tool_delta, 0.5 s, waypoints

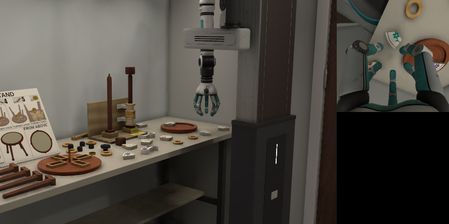R 195 397 2249, 1 100 0, -51 1 86, 66, tips 0 -48 147, 36 -12 147, 22 30 147, -22 30 147, -36 -12 147. Camera 1260, 0 17 98, 100 -1 0

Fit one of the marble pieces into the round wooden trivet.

R522475561499501549483t500514499i493502499m497496499r503496499l507503499
